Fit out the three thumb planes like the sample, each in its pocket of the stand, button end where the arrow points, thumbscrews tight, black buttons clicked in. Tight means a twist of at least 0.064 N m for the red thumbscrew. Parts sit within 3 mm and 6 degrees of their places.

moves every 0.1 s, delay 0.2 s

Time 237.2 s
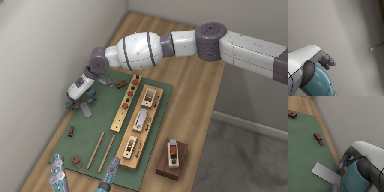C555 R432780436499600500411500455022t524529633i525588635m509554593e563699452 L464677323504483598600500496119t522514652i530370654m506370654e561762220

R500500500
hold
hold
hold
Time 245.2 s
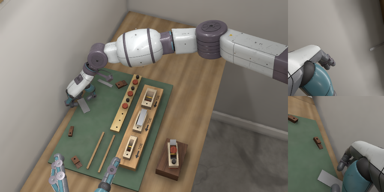C555 R432775436499600500412499452022t524529633i525588635m509554593e563697453 L464677323504483598600500496119t522514652i530370654m506370654e561763220

R500506500
R500506500
R500506500
R500506500
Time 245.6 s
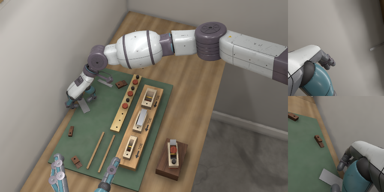C555 R432778436499600500412500452022t524529633i525588635m509554593e563698452 L464677323504483598600500496119t522514652i530370654m506370654e561762220

R500506500
R500506500500500501500
R500507500
R500505501
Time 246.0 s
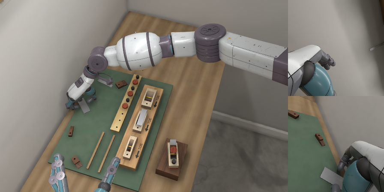C555 R432780436499600500413499452022t524529633i525588635m509554593e563700451 L464677323504483598600500496119t522514652i530370654m506370654e561762220

R500499500
hold
hold
R500500501
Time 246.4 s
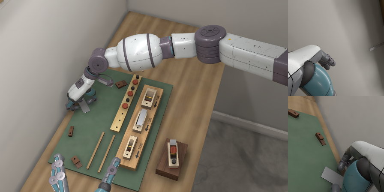C555 R432780436498600500413499452022t524529633i525588635m509554593e563700452 L464677323504483598600500496119t522514652i530370654m506370654e562763220

hold
hold
Rt500503500i500497500
Rt500505500i500495500
hold
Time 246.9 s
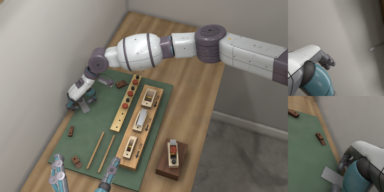C555 R432780436499600500413499452022t524529633i525587635m509554593e563700452 L464677323504483598600500496119t522514652i530370654m506370654e561763220

Ri500495500
Ri500495500
Rt500501500i500495500
Rt500502500i500495500
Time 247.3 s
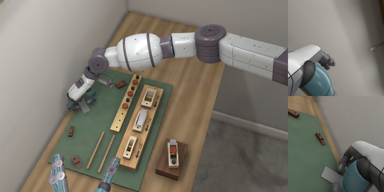C555 R432780436499600500413499452014t524534633i526581635m509554593e563700452 L464677323504483598600500496119t522514652i530370654m506370654e561763220

Rt500500499i500499499
Rt501503498i501496498m500500498
R500501500t501507497i501494497m500499496
R500501500t501508497i501493497
R500502500t501509497i502491497m500500496
Rm500500496
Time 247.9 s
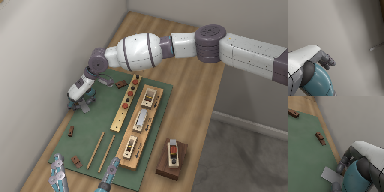C555 R432780436499600500413499452013t524534633i526580635m509554589e563700452 L464677323504483598600500496119t522514652i530370654m506370654e561762220

Rm500500496
Ri501491496m500500496
hold
Rm500500496
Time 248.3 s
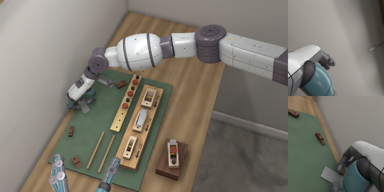C555 R432780436498600500412499452012t525534633i527579636m509554585e563700452 L464677323504483598600500496119t522514652i530370654m506370654e562762220

hold
Rm500500497
Rm500501498
hold
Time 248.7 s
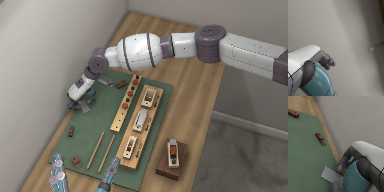C555 R432780436498600500412499452013t524534634i526579636m509554581e563700452 L464677323504483598600500496119t522514652i530370654m506370654e562763220

R500502499
R501501498
R504501493
R507500487
R510500481m500501499
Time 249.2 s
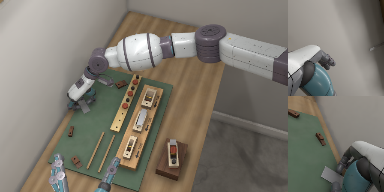C555 R432780435499600500412499452013t524534634i526579636m509555580e564700452 L464677323504483598600500496119t522514652i530370654m506370654e561763220

R513500478
R514500476
R514500476
R511501479
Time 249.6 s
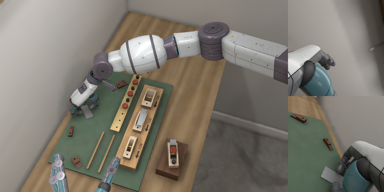C555 R437780427498600501412499452014t524534634i526579636m509556579e568700456 L464677323504483598600500496119t522514652i530370654m506370654e561762220

R507502487e502497503
R503502493
R501502497
hold
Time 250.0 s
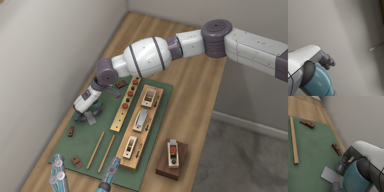C555 R440780420498600500412499452014t524534634i526579636m509556579e570699458 L464677323504483598600500496119t522514652i530370654m506370654e562762220

hold
Rt501506497i501493497
Rt500502499i500498499
Rt500499500i500501500
hold
Rt500498500i500501500
Rt500498500i500502500
Rt500496500i499505501
Rt500495500i499510501m500499504
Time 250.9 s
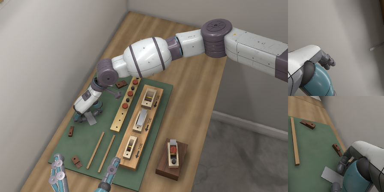C555 R440780420498600500412499452016t524532634i526580635m509556579e570699458 L464677323504483598600500496119t522514652i530370654m506370654e562762220

Rt500495500i498510501m500498508
Rt500498500i498509501m500498509
Rt500501500i499506501m500499509
Rm500500506
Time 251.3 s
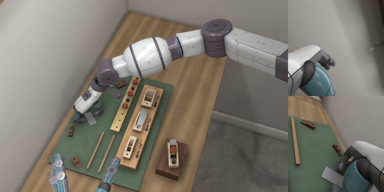C555 R441780420498600500413499452024t524527633i525588635m509554586e570699458 L465677323504483598600500496119t522514652i530370654m506370654e562762220

R500501500m500501504
R500499500
R499496501i499502501
R497494504i499500501m500500501
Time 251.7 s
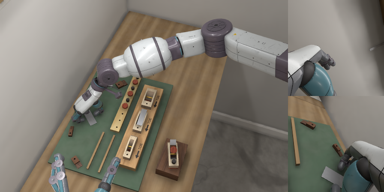C555 R441780420498600500413499452024t524529633i525591635m509554592e570699458 L464677323504483598600500496119t522514652i530370654m506370654e562762220

R495494508i500497500
R494495509500499499500i500496499
R495496509
R497497506
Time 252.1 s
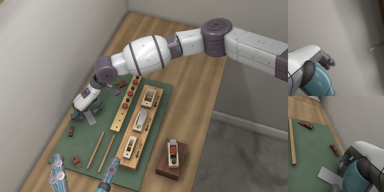C555 R439778423499600500413499451023t524529633i525589635m509554593e569698457 L464677323504483598600500496119t522514652i530370654m506370654e562762220

R499500503i500499500
hold
hold
hold
R500502500
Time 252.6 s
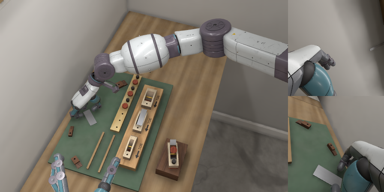C555 R438777424499600500413499451022t524529633i525587635m509554593e568698457 L464677323504483598600500496119t522514652i530370654m506370654e562762220

R500504500
R500506500500499500500
R500506500
R500506500
R500506500
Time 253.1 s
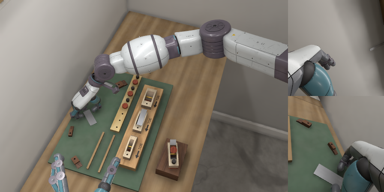C555 R438780424499600500413499450022t524529633i525587635m509554593e568699456 L464677323504483598600500496119t522514652i530370654m506370654e562762220

R500506500
R500500500
hold
Ri500501501
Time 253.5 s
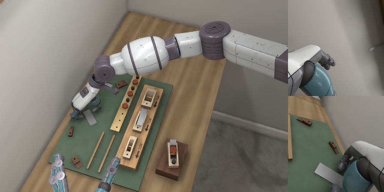C555 R438780424499600500413499450022t524529633i525587635m509554593e568700456 L464677323504483598600500496119t522514652i530370654m506370654e562762220

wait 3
Rt500501500i500499500
Rt500505500i500495500
hold
Ri500495500
